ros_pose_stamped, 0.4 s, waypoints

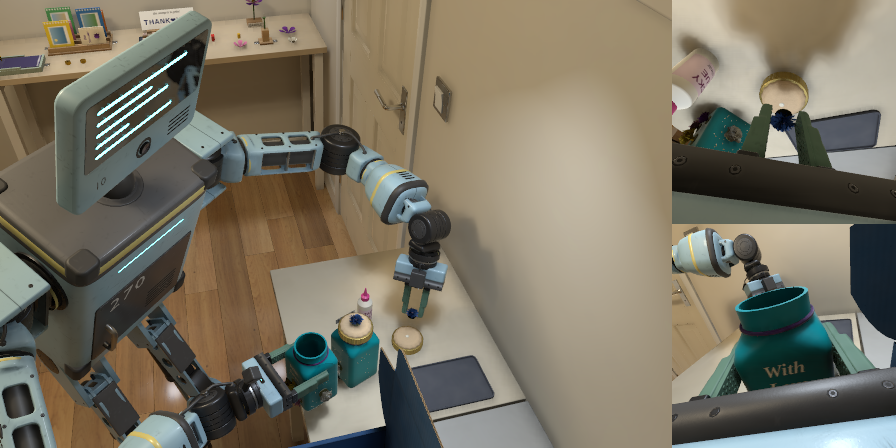R 461 57 162, 42 91 -1, 91 -42 0, 80. L 555 350 84, 6 -33 -94, 98 20 -1, 27. Base. Camera 865 -534 1139, -38 65 -65, 86 51 1
right_pose: {position: {x: 0.4613, y: 0.0573, z: 0.1622}, orientation: {x: -0.599, y: -0.381, z: -0.594, w: 0.379}}
right_gripper: {position: 0.0798}
left_pose: {position: {x: 0.5550, y: 0.3500, z: 0.0842}, orientation: {x: 0.622, y: 0.764, z: -0.110, w: 0.130}}
left_gripper: {position: 0.0270}
base: {forward: 0.0000, left: 0.0000, turn_left: 0.000}

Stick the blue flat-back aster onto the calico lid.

right_pose: {position: {x: 0.4609, y: 0.0577, z: 0.1630}, orientation: {x: -0.598, y: -0.381, z: -0.594, w: 0.379}}
right_gripper: {position: 0.0697}
left_pose: {position: {x: 0.5606, y: 0.3306, z: 0.0657}, orientation: {x: 0.621, y: 0.765, z: -0.110, w: 0.129}}
left_gripper: {position: 0.0246}
base: {forward: -0.0001, left: 0.0000, turn_left: 0.000}
